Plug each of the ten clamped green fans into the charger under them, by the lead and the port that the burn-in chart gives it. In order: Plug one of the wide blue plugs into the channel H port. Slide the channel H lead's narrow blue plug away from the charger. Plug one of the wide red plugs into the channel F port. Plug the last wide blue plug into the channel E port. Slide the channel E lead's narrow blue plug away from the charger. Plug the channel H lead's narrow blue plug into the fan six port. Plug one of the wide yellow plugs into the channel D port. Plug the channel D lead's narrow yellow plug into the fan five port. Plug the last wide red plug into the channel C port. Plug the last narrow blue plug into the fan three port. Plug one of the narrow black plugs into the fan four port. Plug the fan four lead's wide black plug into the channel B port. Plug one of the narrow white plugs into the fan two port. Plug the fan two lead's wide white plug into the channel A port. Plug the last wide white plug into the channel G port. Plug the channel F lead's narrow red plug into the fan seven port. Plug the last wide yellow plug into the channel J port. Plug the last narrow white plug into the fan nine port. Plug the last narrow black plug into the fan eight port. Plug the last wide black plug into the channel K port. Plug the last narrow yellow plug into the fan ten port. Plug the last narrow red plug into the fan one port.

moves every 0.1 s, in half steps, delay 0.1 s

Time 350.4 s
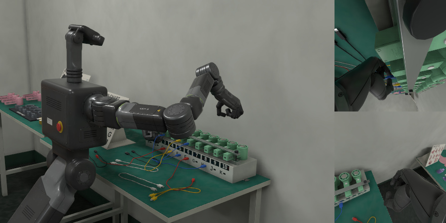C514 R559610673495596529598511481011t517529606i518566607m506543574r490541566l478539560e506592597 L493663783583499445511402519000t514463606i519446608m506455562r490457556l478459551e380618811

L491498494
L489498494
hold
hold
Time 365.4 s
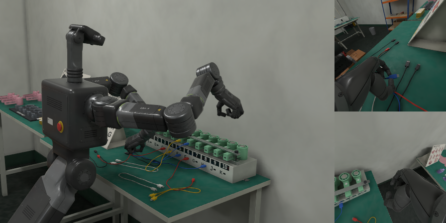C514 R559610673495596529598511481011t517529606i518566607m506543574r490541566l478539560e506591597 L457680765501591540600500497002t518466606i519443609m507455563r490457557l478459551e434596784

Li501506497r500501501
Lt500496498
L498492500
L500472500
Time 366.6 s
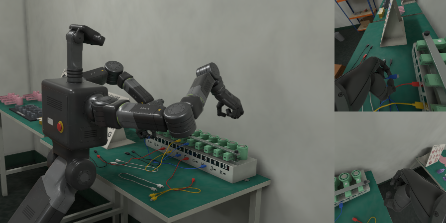C514 R559610673495596529598511481011t517529606i518566607m506543574r490541566l478539560e506591597 L477665775532592523584483449002t518467607i519443609m507455563r490457557l478458551e428583789

L547488532493530493500i501509495
L538498526495520495500
L528504522497512495500
L517508516
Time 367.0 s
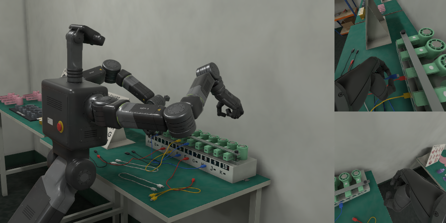C514 R559610673495596529598511481011t517529606i518566607m506543574r490541566l478539560e506591597 L487663781540591511572477435002t518466607i518444609m507455563r490457556l478459551e425581792

L510506510
L503504505
hold
hold
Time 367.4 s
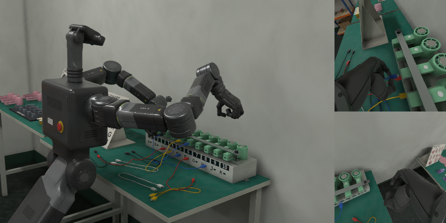C514 R559610673495596529598511481011t517529606i518566607m506543574r490541566l478539560e506591597 L489665783540591511571476434002t518466607i518444609m507455563r490457556l478459551e426583792

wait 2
L499498504496502497500
L499500506491504496500
L500500508487506495500
L500500508489506496500
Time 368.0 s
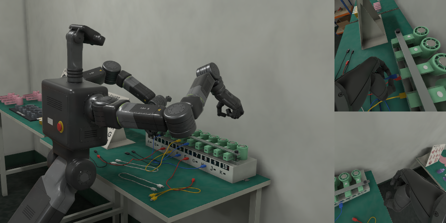C514 R559610673495596529598511481011t517529606i518566607m506543574r490541566l478539560e506591597 L489665783542591508570474434002t518466607i518444609m507455563r490457556l478459551e424583793

L500500508492502498500
L501500504
L501498504498500500500
L502498502
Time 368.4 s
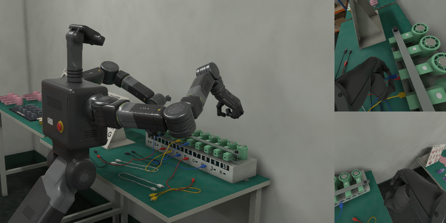C514 R559610674495596529598511481011t517529606i518566607m506543574r490541566l478539560e506591597 L490665784543590502569469434002t518466607i518444609m507455563r490457556l478459551e422584795

hold
hold
hold
Lt501488494i503512492
L500496502t501484491i503516489
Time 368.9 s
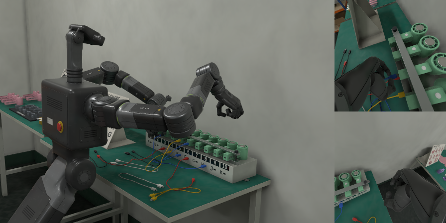C514 R559610673495596529598511481011t517529606i518566607m506543574r490541566l478539560e506591597 L490665784543590501568468434002t518466606i518444609m507455563r490457556l478459551e422584795

L502496502i504516489
L501496504t502484491
L503496505500498500500
L505496505
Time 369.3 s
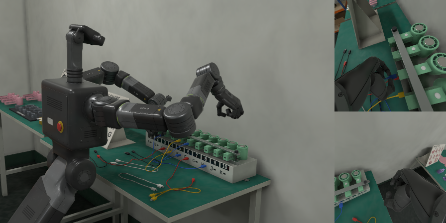C514 R559610673495596529598511481011t517529606i518566607m506543574r490541566l478539560e506591597 L490665784543590501568468434001t517466606i518444609m507455563r490457556l478459551e422584795

L507496505502496498500
L507496507502496498500
hold
hold
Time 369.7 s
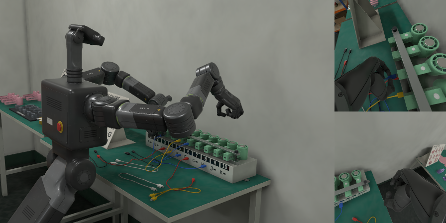C514 R559610673495596529598511481011t517529606i518566607m506543574r490541566l478539560e506591597 L491665785543590503570469435001t516465606i518444609m507455563r490457556l478459551e423584794

hold
Lt505479487i505521485
L503496507500498500500t505478486i505522484
Lt505477485
L505496507i505522483
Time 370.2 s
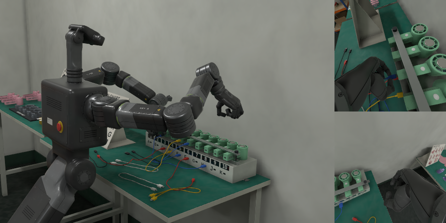C514 R559610673495596529598511481011t517529606i518566607m506543574r490541566l478539560e506591597 L491665785543590503570469436001t515465606i518444609m507455563r490457556l478459551e423584794

L506496509500498498500
L508496512500494498500
L510496512
L514496513500494498500
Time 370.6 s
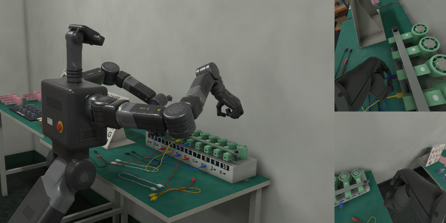C514 R559610673495596529598511481011t517529606i518566607m506543574r490541566l478539560e506591597 L491665785543590503571469437000t514465606i519444609m507455563r490457556l478459551e423585794

L513496515500492498500
L515496515500490500500
L516496513500488500500t510478485
L514498513502486498500t509478486
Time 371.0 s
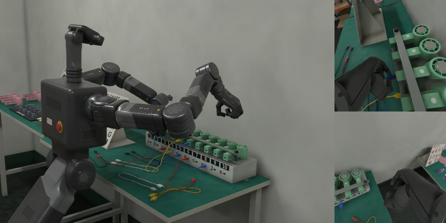C514 R558609673496595529598510481011t517529606i518566607m506543574r490541566l478539560e506591597 L492665785543590505574468441000t511464606i519444609m507455563r490457556l478459551e424585793

L511498514502500498500
L509498516500518498500
L509498518500520500500
hold
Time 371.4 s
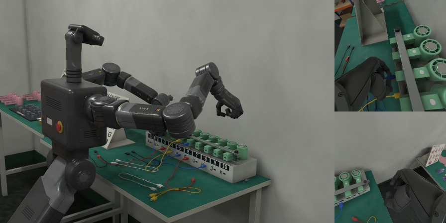C514 R558609673496595529598510481011t517529606i518566607m506543574r490541566l478539560e506591597 L492665786543590505574469440000t511464606i519444609m507455563r490457556l478459551e424585793

hold
hold
L512496513500492498500
L514494513500486498500
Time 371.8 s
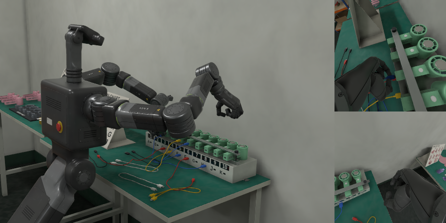C514 R558609673496595529598510481011t517529606i518566607m506543574r490541566l478539560e506591597 L492665786542590503571469437000t511464606i519444609m507455563r490457556l478459551e424585794

L516494513502480498500
L516496511502482498500
L513498515502500498500
L509498516500518498500
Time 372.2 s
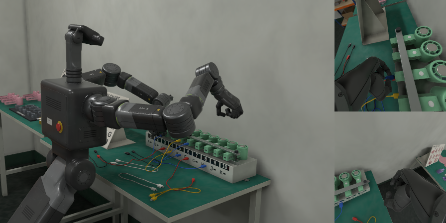C514 R558609673496595529598510481011t517529606i518566607m506543574r490541566l478539560e506591597 L493665786542590508578469445000t509463605i519444609m507455563r490457556l478459551e426586792

L509496516500520500500
hold
hold
hold
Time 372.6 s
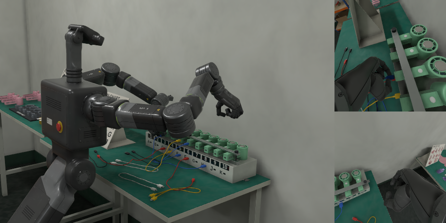C514 R558609673496595529598510481011t517529606i518566607m506543574r490541566l478539560e506591597 L492665786542591503572469438000t509463605i519444609m507455563r490457556l478459551e424585793

L498496502500504498500t510483490i504520486m500499499
L487496493500510498500t510485492i504518488
L482498490t509487492i503516489
L484498489t507488493i503514491
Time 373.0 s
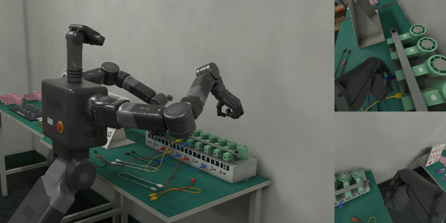C514 R559610673495596529598511481011t517529606i518566607m506543574r490541566l478539560e506591597 L492665785543590502569468435000t512465606i519444609m507455562r490457556l478459551e423585794

L485498491t504492496i502509495r499500499
L487498491t502494497i501506497l500499500
hold
Lt501493496
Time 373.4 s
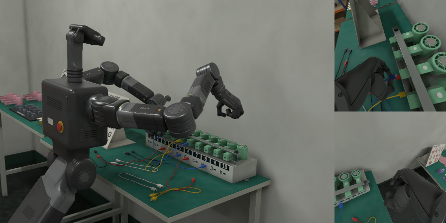C514 R559610673495596529598511481011t517529606i518566607m506543574r490541566l478539560e506591597 L489665784543590502569469434001t515466607i519445609m507454562r489457555l478458551e422584795

L498498502i501505497
Lt501494496
hold
hold
hold
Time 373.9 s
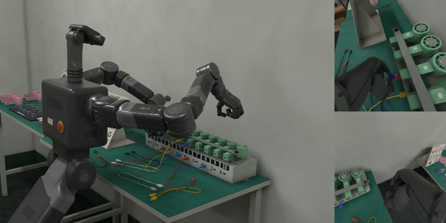C514 R559610673495596529598511481011t517529606i518566607m506543574r490541566l478539560e506591597 L489665784543590502569469434001t515466607i519445608m507454562r489457555l478458551e422584795

L498496502502506498500
L500496502507514495500
L499496504512522492500
L499496504512526492500
L499494504512524492500
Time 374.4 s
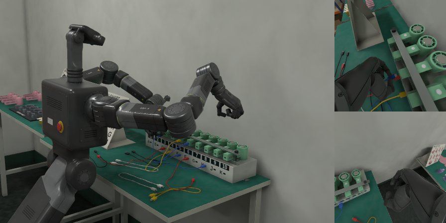C514 R559610673495596529598511481011t517529606i518566607m506543574r490541566l478539560e506591597 L490665784545589502563470428001t515466607i519445608m507454562r489457555l478458551e421583796

L499494504509518494500
L500496502505510495500
hold
hold
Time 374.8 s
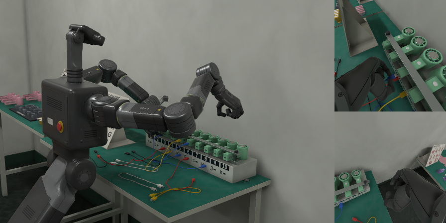C514 R559610673495596529598511481011t517529606i518566607m506543574r490541566l478539560e506591597 L490664785549587501552472419001t515466607i519445608m507454562r489457555l478458551e419582797

hold
hold
L500496502502502502500
L503494505504502503500
L505494505504502503500
